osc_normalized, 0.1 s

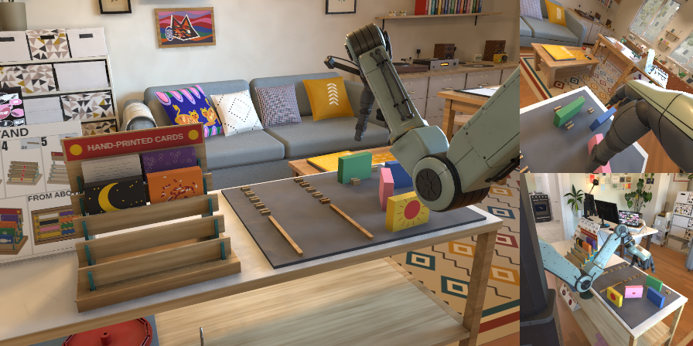R 246 -581 197, 5 -12 -99, -68 -73 5, 83, tips 19 -13 147, 20 125 148, 8 52 89, -13 48 79. Base. Camera 463 467 469, 8 -93 -35, -100 -7 -4

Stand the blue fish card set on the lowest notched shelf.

[-0.117, -0.073, -0.047, 0.017, -0.007, -0.141, -0.44, 0.000, 0.000, 0.000, 0.000, 0.000, 0.000, 0.000, 0.000, 0.000, 0.000, 0.000, 0.000, 0.000, 0.000, 0.000]
